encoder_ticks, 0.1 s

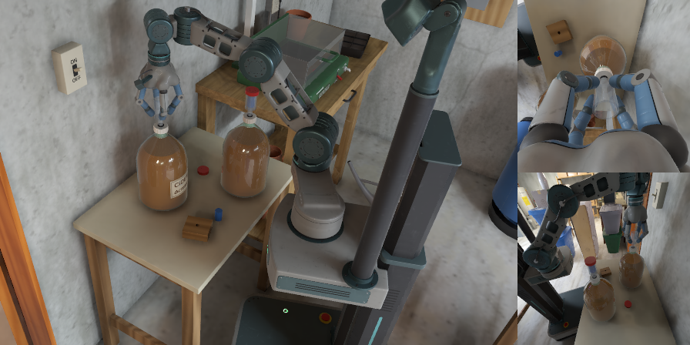R joints 78 -68 36 52 -35 92 86, 552 -203 343, 2 -2 -100, 49 -87 3, 32, tips 0 -23 158, 26 0 157, 0 28 158, -26 0 157. Torso joints 552. Base. Camera 162 996 1149, 5 -77 -63, -99 -14 9
2935,1273,2453,2636,1644,3093,3031,32,0,-23,158,26,0,157,0,28,158,-26,0,157,552,0,0,2048

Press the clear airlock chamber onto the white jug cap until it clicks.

2935,1273,2453,2636,1644,3093,3031,42,0,-31,157,33,0,156,0,35,157,-33,0,157,552,0,0,2048
